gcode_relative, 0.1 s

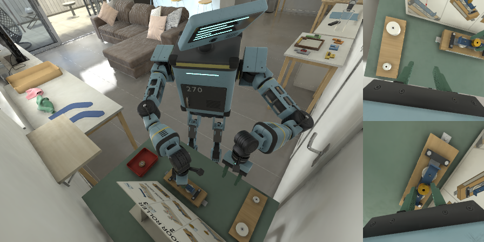R 559 -8 67, 1 -1 -100, 96 26 0, 36. L 521 205 127, 34 -15 -93, -41 -91 0, 50. Base. Camera 891 150 877, -65 -25 -72, -27 96 -9

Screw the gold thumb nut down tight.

T1 G91 G1 X0.0 Y0.0 Z0.0 A0.0 B-0.1 C11.2 S35.9
